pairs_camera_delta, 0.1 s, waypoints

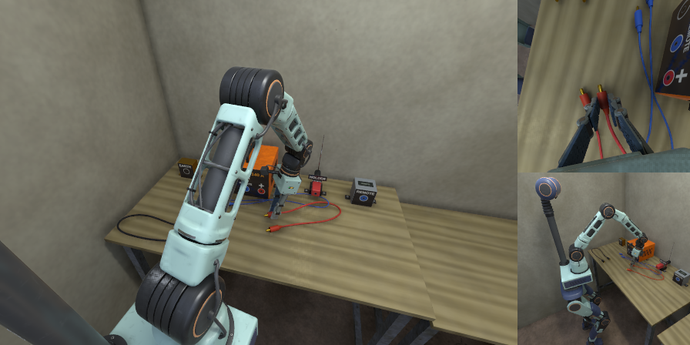R 58 146 883, -24 81 53, -22 -58 79, 20. Base. Camera 700, -1 -80 -60

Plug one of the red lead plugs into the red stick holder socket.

position x=+29 y=-26 z=-13 rotation rx=+0.2 ry=+17.3 rz=+12.9 grip=-19 | base forward=+0 left=+0 turn_left=+0.0
